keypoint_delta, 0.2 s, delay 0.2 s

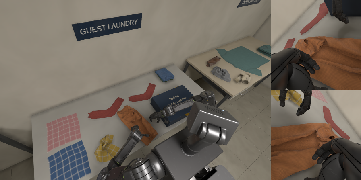R 219 1012 483, 3 99 -11, -96 6 29, 39, tips 13 14 104, 18 65 105, 3 65 105, -10 65 102, -23 67 91. L 65 1016 380, 11 99 -4, 15 -6 -99, 38, tips 13 -14 105, 17 -65 106, 3 -65 106, -10 -65 102, -23 -67 92. Base. Camera 1116, 4 77 64, 100 -5 0

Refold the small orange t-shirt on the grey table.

R518544447473504492470493510t500500500i500500500l500500500 L562540454510504531487493526t500500500i500500500r500500500l500500500 B500500500
